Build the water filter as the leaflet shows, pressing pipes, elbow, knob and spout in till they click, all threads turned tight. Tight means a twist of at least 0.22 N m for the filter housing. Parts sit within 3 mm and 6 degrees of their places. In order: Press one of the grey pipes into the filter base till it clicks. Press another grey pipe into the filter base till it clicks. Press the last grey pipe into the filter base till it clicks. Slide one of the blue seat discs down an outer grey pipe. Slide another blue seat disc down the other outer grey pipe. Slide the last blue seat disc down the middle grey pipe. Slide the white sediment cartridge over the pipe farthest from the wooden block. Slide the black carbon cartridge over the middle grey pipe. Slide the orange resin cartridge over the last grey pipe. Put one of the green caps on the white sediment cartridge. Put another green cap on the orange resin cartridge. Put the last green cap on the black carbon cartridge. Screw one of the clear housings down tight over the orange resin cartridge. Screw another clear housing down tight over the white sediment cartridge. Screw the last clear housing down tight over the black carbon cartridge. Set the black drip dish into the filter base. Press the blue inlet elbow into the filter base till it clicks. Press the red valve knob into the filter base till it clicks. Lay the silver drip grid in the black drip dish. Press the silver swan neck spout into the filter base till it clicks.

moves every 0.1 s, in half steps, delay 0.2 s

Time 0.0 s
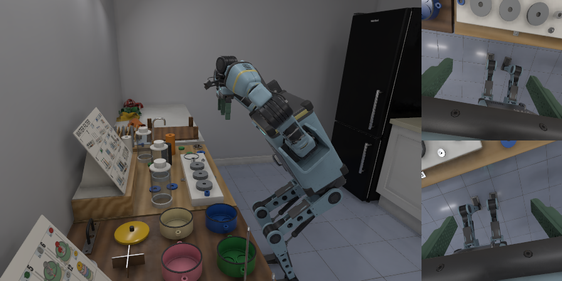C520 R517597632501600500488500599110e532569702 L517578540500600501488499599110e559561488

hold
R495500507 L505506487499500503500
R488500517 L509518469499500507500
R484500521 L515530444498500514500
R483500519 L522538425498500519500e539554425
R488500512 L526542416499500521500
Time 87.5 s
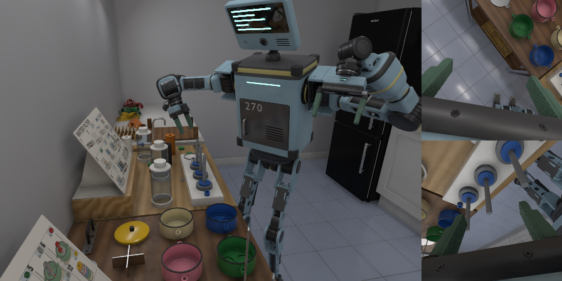C520 R471603563538591482544499590079e447560648 L594557446473590466421499561110e667557472

R410508566505506511500
R410508566506506513500
R411508565508506512500
R411508565507506510500
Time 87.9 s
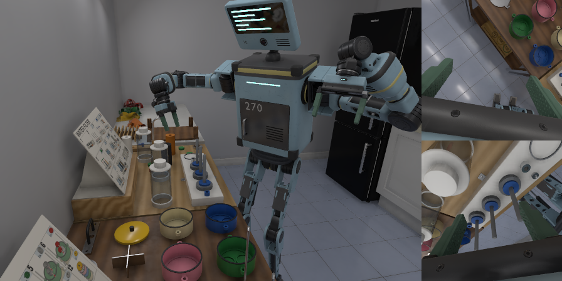C520 R449605579529594484549500587079e453554662 L594557446473590466421499561110e667557472

R411508565505506511500
R411510565505506511500
R411510565507506510500
R411508565508506512500
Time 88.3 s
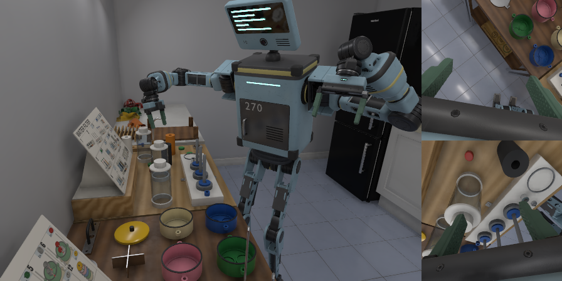C520 R430607593521597487552500585079e456552668 L594557446473590466421499561110e667557472

R411508565508506512500
R411508565507506510500
R413508564507506510500
R411508565508504512500
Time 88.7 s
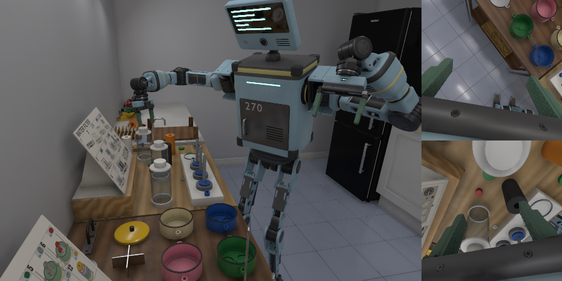C520 R411609607513599491556500583079e456551668 L594557446473590466421499561110e667557472

R411508565507504510500
R413510564507506510500
R416522561507506510500
R421540556507506510500
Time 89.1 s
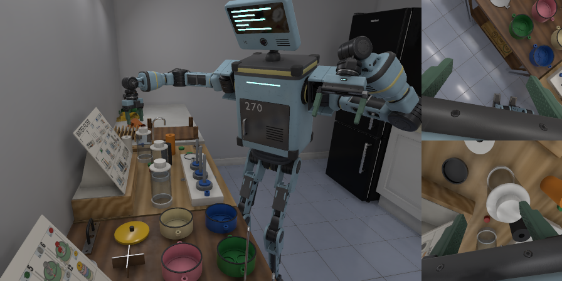C520 R394610620507600495559500581079e454553665 L594557446473590466421499561110e667557472

R435564545506504508500e481520460
R455582531505502506500
R474574515
R491562504
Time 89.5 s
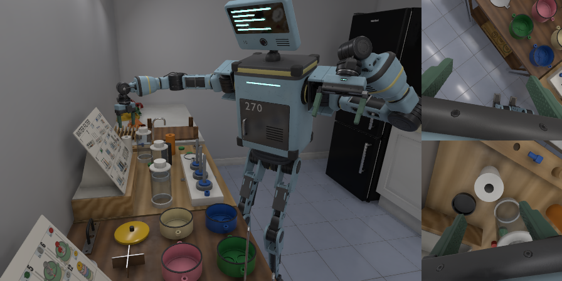C520 R377623632501600499562500579079e450559656 L594557446473590466421499561110e667557472

R498536501
R500514500501500502500
hold
hold
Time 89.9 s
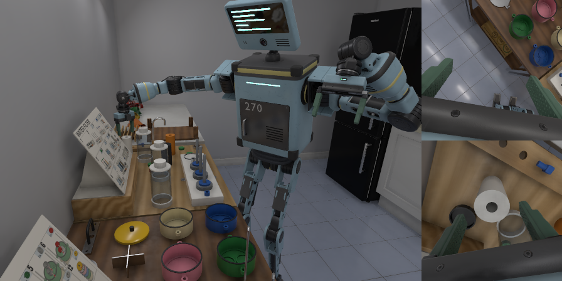C520 R376632633500600500562500578079e449562653 L594556446473590466421499561110e667557472

R499516498
R499534498
R500546500
R501546502
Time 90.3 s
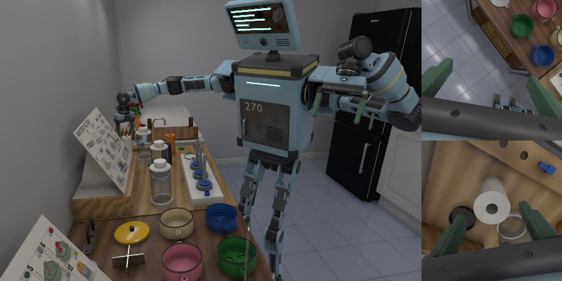C520 R376634633500600500562500578079e449562653 L594557446473590466421499561110e667557472

R500542500
R499536498
R500520500
R500506500
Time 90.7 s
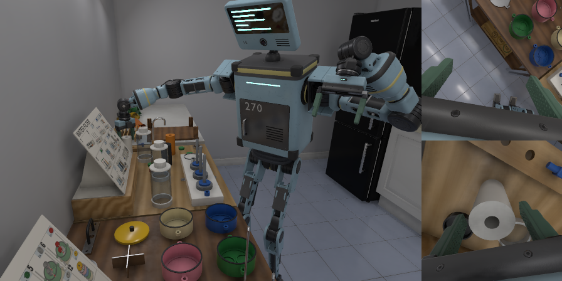C520 R376645633500600500562500578079e448567649 L594557446473590466421499561110e667557472

hold
R500500500500500500473
R500500500
hold
hold
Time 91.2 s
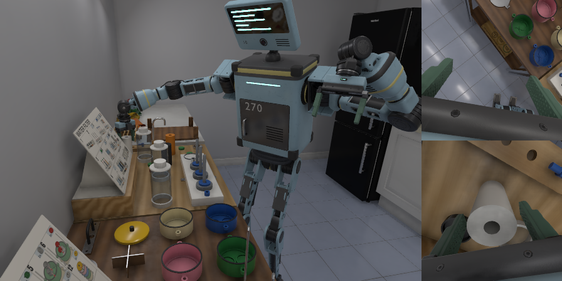C520 R376645633500600500562500578072e448568648 L594557446473590466421499561110e667557472

hold
hold
R500500500500500500495
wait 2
R500478500
R500452500
